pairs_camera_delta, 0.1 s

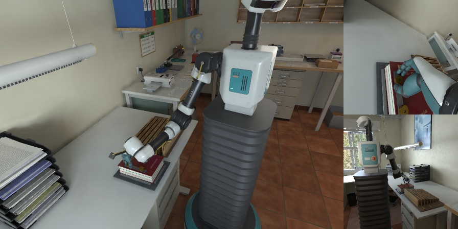R -240 274 1058, 4 86 51, -54 -41 74, 32, tips 15 23 124, 24 70 125, 7 71 125, -10 40 63, -22 40 56. Base. Camera 864, -4 -86 -51

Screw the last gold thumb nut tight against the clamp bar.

position x=+0 y=+0 z=+1 rotation rx=-0.8 ry=-24.3 rz=-14.0 grip=-1 thumb thumb_x=+0 thumb_y=+0 thumb_z=+0 index index_x=+0 index_y=+0 index_z=+0 middle middle_x=+0 middle_y=+0 middle_z=+0 ring ring_x=+0 ring_y=+0 ring_z=+2 little little_x=+1 little_y=-1 little_z=+4 | base forward=+0 left=+0 turn_left=+0.0
